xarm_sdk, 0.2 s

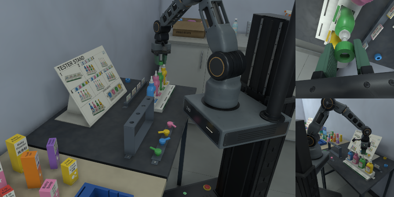R 165 -436 199, 0 0 -100, 100 -2 0, 32. Base. Camera 662 788 609, -30 -85 -44, -95 32 2
arm.set_servo_cartesian([165.0, -436.1, 198.9, 180.0, 0.0, 89.1])
arm.set_gripper_position(288)
base.move(0.0, 0.0, 0.0)

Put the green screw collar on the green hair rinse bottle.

arm.set_servo_cartesian([165.9, -436.4, 189.4, 179.9, 0.0, 89.0])
arm.set_gripper_position(207)
base.move(-0.1, 0.0, 0.0)
